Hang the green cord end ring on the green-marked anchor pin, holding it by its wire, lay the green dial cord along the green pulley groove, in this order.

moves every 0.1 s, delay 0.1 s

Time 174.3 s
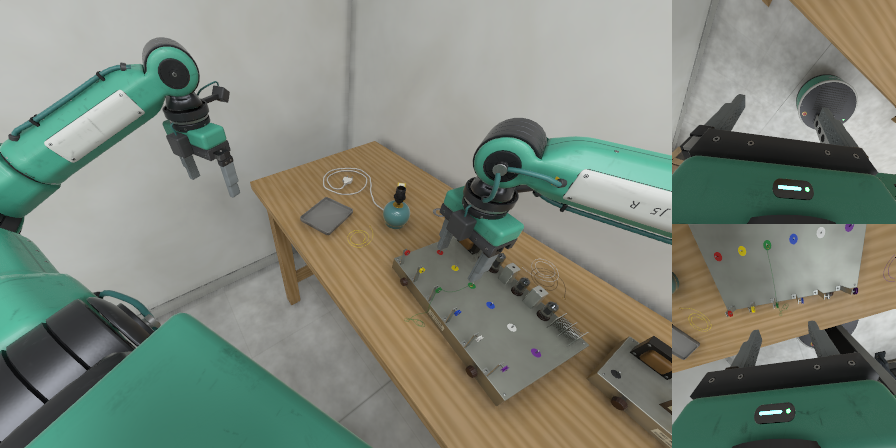C543 R554599328500600500541500409070e625545268 L436585367500600499585499447110e365567321

hold
hold
hold
hold
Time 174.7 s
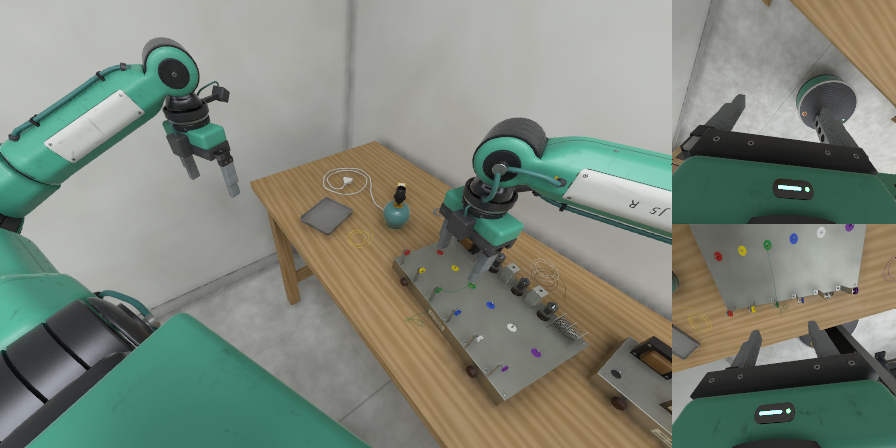C543 R554599329500600500541500409070e625545268 L436585367500600499585499447110e365567321

done
